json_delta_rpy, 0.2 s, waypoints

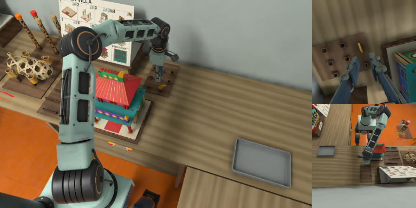R 625 -31 931, -2 0 -100, -100 1 2, 26. Base. Camera -15 -245 1745, 50 19 -85, 31 -95 -3

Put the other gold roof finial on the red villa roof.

{"arm": {"position": {"x": 5.2, "y": -3.7, "z": -54.0}, "rotation": {"roll": 0.0, "pitch": -0.6, "yaw": 0.0}}, "base": {"forward": -0.1, "left": 0.0, "turn_left": 0.0}}
